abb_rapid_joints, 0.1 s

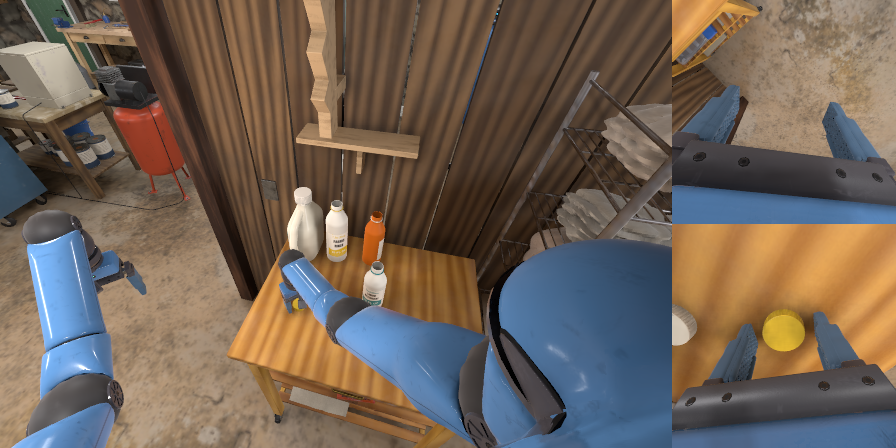R joints -2 37 37 0 -74 2, 622 -198 867, 0 0 -100, 0 100 0, 64. L joints 0 50 66 0 -115 0, 684 216 1152, 0 0 -100, 0 100 0, 94. Torso joints 817. Camera 102 -41 1748, 62 -36 -69, -50 -86 0
T_ROB_R: MoveAbsJ [-1.9,37.0,36.9,0.0,-74.0,1.9], vmax, fine, tool0;
T_ROB_R: g_MoveTo 64.0;
T_ROB_L: MoveAbsJ [0.0,49.5,65.5,0.0,-115.0,-0.1], vmax, fine, tool0;
T_ROB_L: g_MoveTo 94.0;
Set_torso [817.5];

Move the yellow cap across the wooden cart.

T_ROB_R: MoveAbsJ [-1.9,37.2,36.3,0.0,-73.5,1.9], vmax, fine, tool0;
